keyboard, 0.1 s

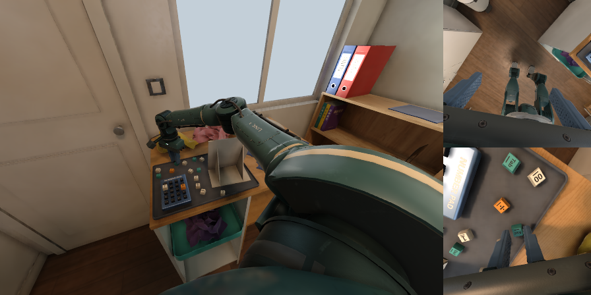R -219 461 532, 0 100 0, -89 0 46, 22. L -375 164 21, 0 100 0, 67 0 74, 110. Base. Head -48 36. Camera 499, 0 59 81, 100 0 0

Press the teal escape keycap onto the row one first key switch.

R> d1 f1 w1
